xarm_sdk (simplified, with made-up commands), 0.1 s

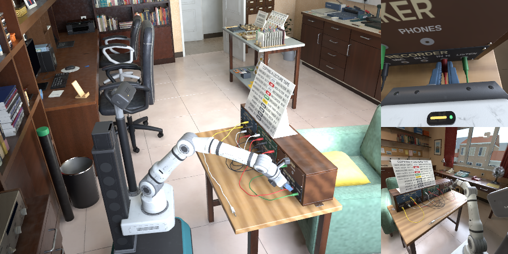R 751 -271 799, 63 11 -77, 17 -99 0, 12. Camera 257 -1567 1862, 3 88 -47, 100 -7 -7
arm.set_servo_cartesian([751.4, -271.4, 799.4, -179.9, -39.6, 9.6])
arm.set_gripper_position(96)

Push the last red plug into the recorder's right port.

arm.set_servo_cartesian([760.6, -269.1, 799.3, -180.0, -40.2, 9.6])
arm.set_gripper_position(0)
